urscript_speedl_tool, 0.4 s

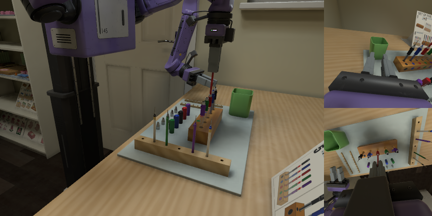R 159 117 627, 0 100 -1, -43 -1 -90, 5. L 218 224 850, 74 21 -64, -65 0 -76, 23. Base. Camera 333, 1 37 93, 100 -2 0

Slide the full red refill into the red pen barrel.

speedl(in_tool([-0.003, 0.001, 0.128, 0.00, 0.00, 0.00]), a=5) # right
rq_move(255) # right
speedl(in_tool([0.000, 0.000, 0.000, 0.00, 0.00, 0.00]), a=5) # left
rq_move(193) # left
set_base([0.000, 0.000, 0.000])
